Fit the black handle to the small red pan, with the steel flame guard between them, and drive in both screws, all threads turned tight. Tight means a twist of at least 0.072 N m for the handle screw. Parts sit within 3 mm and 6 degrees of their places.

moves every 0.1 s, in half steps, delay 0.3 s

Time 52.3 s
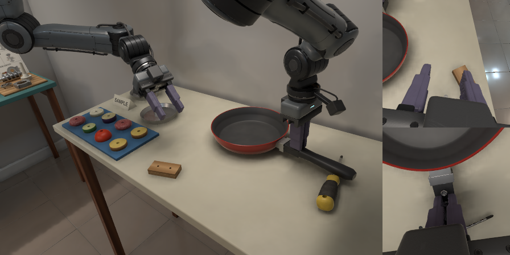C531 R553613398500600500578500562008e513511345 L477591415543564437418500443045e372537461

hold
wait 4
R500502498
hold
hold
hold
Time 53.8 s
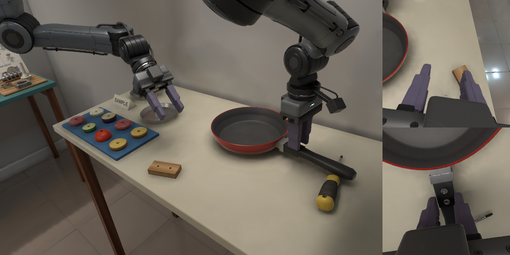C531 R553611397500600500580500560025e513510342 L477591415543564437418500443045e372537461

R506502429500570500500
R505502427500572500500
R507506425500572502500
R507510427500570502500
R506516431500566500500
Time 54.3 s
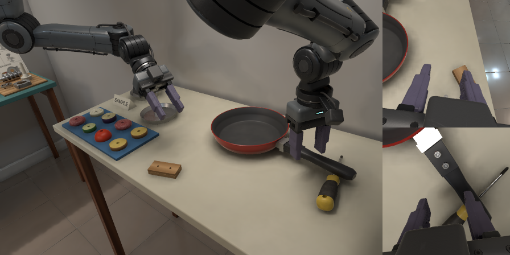C531 R554610381500600500599500511052e509512328 L477591415543564437418500443045e372537461

R504520439500560500500
R504518453500544500500
R503512472500528500500
R501506488500514500500
R500502498
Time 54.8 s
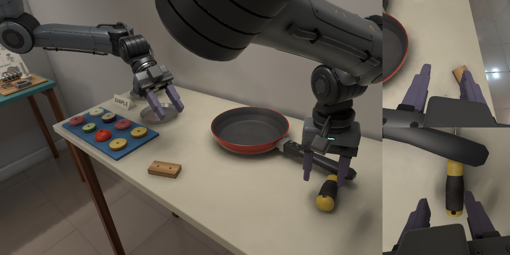C531 R556614363500600500587500451052e504513319 L477591415543564437418500443045e372537461

hold
hold
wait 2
R502504502
R504508504500498500500
R505510506
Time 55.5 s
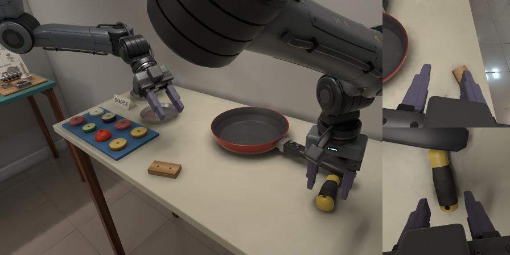C531 R556615360500600500583500444052e503513318 L477591415543564437418500443045e372537461

R504510504500498498500
R502510500
R498512498
R500512500
R500510500
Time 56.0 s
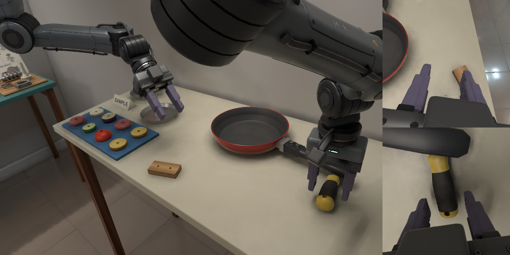C531 R557618361500600500583500445052e503514320 L477591415543564437418500443045e372537461

R500510500
R500512500
R500512502
R500510500
R500510500
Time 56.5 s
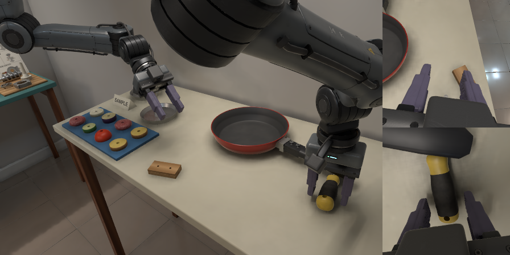C531 R557621361500600500583500445052e503515322 L477591415543564437418500443045e372537461

R500510500
R500510500
hold
hold
R500500500500500500460
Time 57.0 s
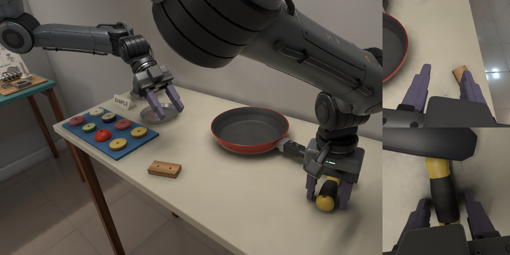C531 R557624361500600500583500445052e503515324 L477591415543564437418500443045e372537461

R500500500500500500460
R500500500500500500460
hold
hold
R500500500500500500463
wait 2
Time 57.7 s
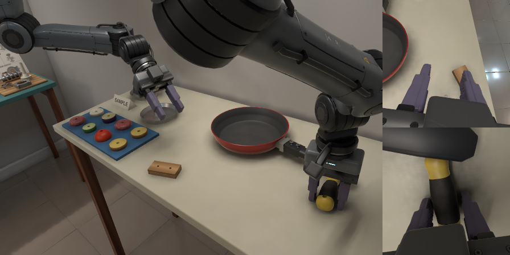C531 R557624361501600500583500445033e503515324 L477591415543564437418500443045e372537461

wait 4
R498500498 L502496500504506496497
R495500492 L504490502507512489500
R488498483 L511484505514520479500
R481498472 L513478507520528472500
R476498460 L517472507523536466500
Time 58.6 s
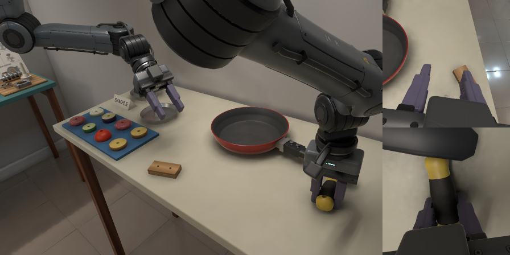C531 R556624360501600500583500445032e503515323 L477590415543564437415505447042e373537462

R472496452 L519468506527540461500
R465496445 L519470506528540459500
R460498441500500502500 L517470507528540459500e521492528
R462496441 L519468508529542461500e523492528
R467492445 L521468508529542461500
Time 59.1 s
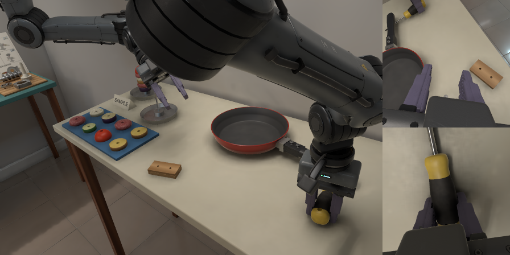C531 R549623349501600500583499445032e498514310 L482582417543564437411543482042e378535471

R472482454 L519468508526542459500
R477468468 L517468507526540459500
R483452488 L517472508525536464500
R485438507502502502500 L515476507521532470500
R473430531509506507500 L511482505516524478500
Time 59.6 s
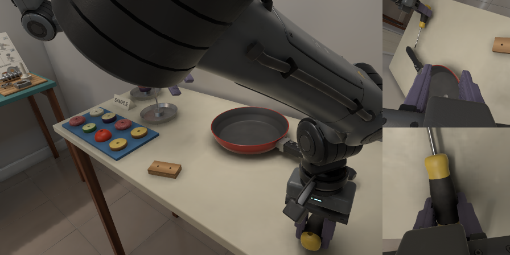C531 R540619336500600500583500445032e492507296 L487573419543564437437572529042e384532479

R457430552513508511500 L508488501511514485500
R440438572515512513500
R428448589520514516500
R421462598522514520500
R417472602522514520500
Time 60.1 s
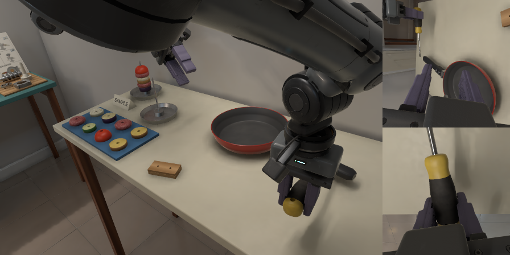C531 R530601346494599509579510440032e491500289 L489569420543564437458576549042e388530484

R415474606522516520500
R413470606522516522500
R417464602522514522500
R423460598520514522500e488526519
R426458593518514522500e494522519
